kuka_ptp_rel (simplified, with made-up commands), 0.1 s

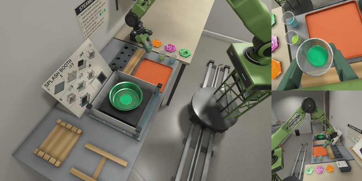R joints 14 49 99 9 64 9, 758 -133 161, -47 26 -84, 48 88 0, 53. Torso joints 728. Base. Camera 916 703 938, -4 -53 -84, -100 5 2

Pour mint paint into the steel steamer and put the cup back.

PTP_REL {A1 1.33, A2 0.85, A3 0.38, A4 -0.81, A5 -0.74, A6 -0.78}
GRIP(43.5)
